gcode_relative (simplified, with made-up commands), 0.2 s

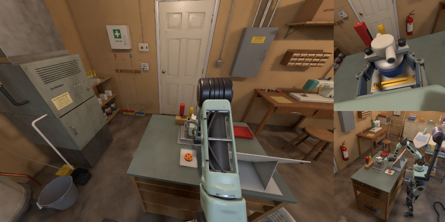R 658 -169 144, 88 -22 -42, -25 -97 0, 91. Base. Camera 12 124 740, 82 -10 -57, -12 -99 0

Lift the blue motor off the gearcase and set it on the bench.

G91 G1 X0.7 Y0.0 Z14.1 A0.0 B0.0 C0.0 S81.3
